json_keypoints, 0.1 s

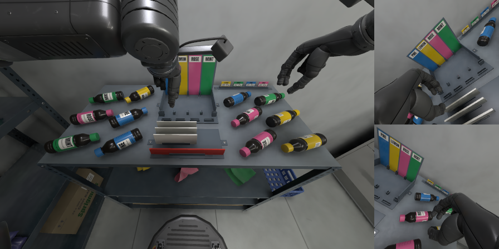R 459 -264 1111, 1 13 -99, 100 1 1, 25, tips 15 25 124, 24 64 126, 6 66 126, -10 40 67, -21 39 60. L 449 53 1066, 3 8 -100, -100 -1 -3, 25, tips 15 -25 124, 24 -64 126, 6 -66 126, -10 -40 66, -21 -39 59. Base. Head 2 40. Camera 143 1 1289, 67 2 -74, 3 -100 0
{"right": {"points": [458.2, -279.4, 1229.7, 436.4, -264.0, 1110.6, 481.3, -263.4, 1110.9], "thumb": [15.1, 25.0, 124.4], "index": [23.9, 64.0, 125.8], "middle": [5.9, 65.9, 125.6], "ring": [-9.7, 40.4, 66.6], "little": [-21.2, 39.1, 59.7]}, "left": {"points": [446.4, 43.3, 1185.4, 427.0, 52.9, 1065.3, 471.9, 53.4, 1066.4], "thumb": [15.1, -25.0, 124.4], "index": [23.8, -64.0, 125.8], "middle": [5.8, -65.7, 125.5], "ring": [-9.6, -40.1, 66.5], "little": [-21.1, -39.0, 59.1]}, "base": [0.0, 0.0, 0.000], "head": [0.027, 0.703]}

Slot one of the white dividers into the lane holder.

{"right": {"points": [439.4, -289.4, 1170.1, 421.5, -270.2, 1051.7, 456.2, -269.8, 1051.6], "thumb": [15.1, 31.7, 124.4], "index": [23.9, 61.2, 125.8], "middle": [5.9, 62.2, 125.4], "ring": [-9.8, 40.5, 66.4], "little": [-20.7, 39.3, 59.3]}, "left": {"points": [450.3, 30.3, 1122.1, 436.7, 41.6, 1002.2, 471.4, 42.2, 1003.3], "thumb": [15.1, -30.5, 123.9], "index": [23.8, -60.1, 125.3], "middle": [5.8, -62.0, 125.4], "ring": [-9.8, -40.4, 66.4], "little": [-20.7, -39.3, 59.3]}}
